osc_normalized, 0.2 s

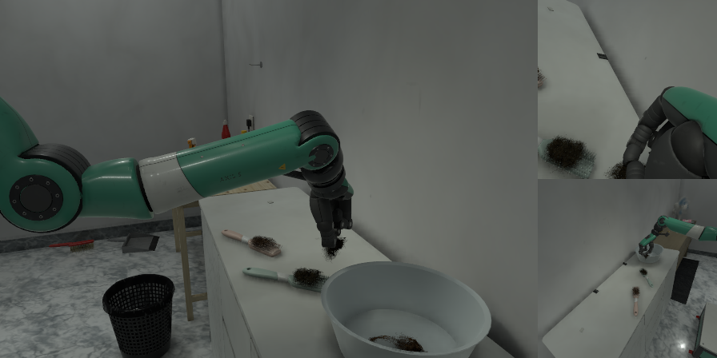R 782 68 134, 5 0 -100, 73 69 4, 0, tips 20 52 131, 28 66 135, 9 56 79. Camera 466 -586 477, 27 92 -28, 96 -29 -3

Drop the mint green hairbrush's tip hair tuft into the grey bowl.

[0.062, -0.232, 0.120, -0.012, -0.127, -0.011, 0.99, 0.000, 0.000, 0.000, 0.000, 0.000, 0.000, 0.000, 0.000, 0.000]
